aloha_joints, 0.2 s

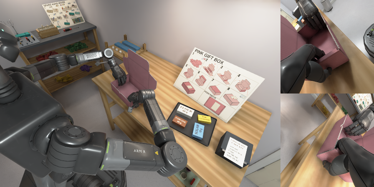R joints 54 48 -63 108 77 -56 -34, 443 -119 838, 17 0 -99, 17 99 3, 3, tips 16 42 121, 22 60 125, 4 60 124, -12 59 121, -27 58 108. L joints 74 27 -73 63 106 -77 -74, 535 103 852, 0 0 -100, 23 97 0, 4, tips 16 -41 121, 21 -60 124, 4 -62 123, -12 -64 121, -27 -63 109. Torso joints 276. Base. Camera 12 -474 1530, 56 41 -72, 58 -81 0
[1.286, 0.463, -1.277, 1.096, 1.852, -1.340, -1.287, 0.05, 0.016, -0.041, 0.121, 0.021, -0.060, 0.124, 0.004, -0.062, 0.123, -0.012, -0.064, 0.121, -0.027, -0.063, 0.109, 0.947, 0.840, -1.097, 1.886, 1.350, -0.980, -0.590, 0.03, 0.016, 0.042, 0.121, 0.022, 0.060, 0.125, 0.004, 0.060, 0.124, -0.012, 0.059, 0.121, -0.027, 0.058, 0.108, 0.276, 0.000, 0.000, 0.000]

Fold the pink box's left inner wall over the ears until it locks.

[1.286, 0.457, -1.277, 1.094, 1.853, -1.339, -1.287, 0.00, 0.020, -0.066, 0.109, 0.020, -0.043, 0.118, 0.004, -0.059, 0.122, -0.012, -0.062, 0.120, -0.027, -0.061, 0.109, 0.935, 0.834, -1.111, 1.869, 1.337, -0.977, -0.596, 0.00, 0.018, 0.067, 0.108, 0.021, 0.045, 0.119, 0.005, 0.052, 0.121, -0.012, 0.055, 0.119, -0.027, 0.057, 0.108, 0.275, 0.000, 0.000, 0.000]
